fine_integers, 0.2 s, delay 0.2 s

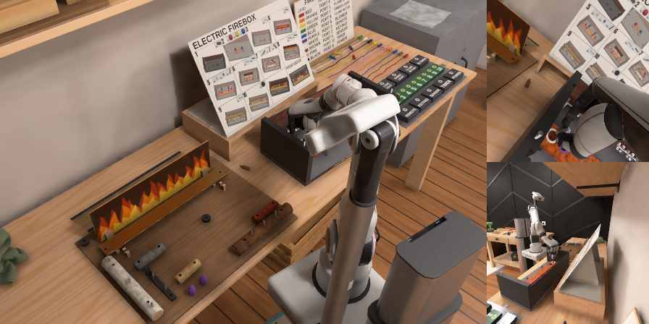R 520 -192 124, -1 0 -100, 97 25 -1, 5, tips 22 47 177, 23 83 179, 10 64 89, -14 61 79, -31 59 72. Base. Camera -438 666 1199, 61 -40 -68, -54 -84 0
52010,-19214,12417,-19202,-24752,51,493,2217,4708,17676,2277,8268,17892,959,6393,8914,-1409,6087,7926,-3115,5948,7215,0,0,0

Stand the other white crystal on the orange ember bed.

52074,-19168,9471,-19235,-24815,103,0,2360,5799,17377,2348,7174,17475,955,6327,8896,-1429,6125,7878,-3024,5870,7305,2,-3,-3
